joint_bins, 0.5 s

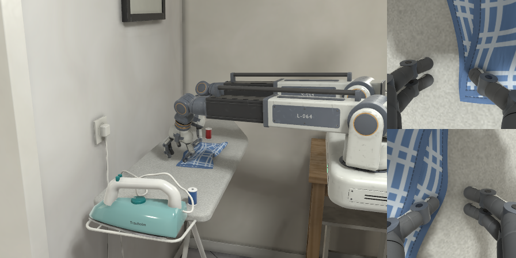R joints 14 86 193 26 -77 -38, 704 -230 905, 25 38 -89, 89 26 36, 29, tips 0 -24 145, 12 23 147, -12 23 147. L joints -18 86 191 15 -67 6, 689 -95 905, 24 -33 -91, -96 8 -28, 43, tips 0 30 145, 12 -30 147, -12 -30 147. Torso joints 659. Camera 209 1355 1451, 27 -92 -28, -96 -28 0

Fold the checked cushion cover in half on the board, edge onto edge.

128 128 128 128 128 128 69 128 128 128 128 128 128 128 128 128 132 128 125 129 127 124 93 128 129 128 128 128 128 128 128 128 128
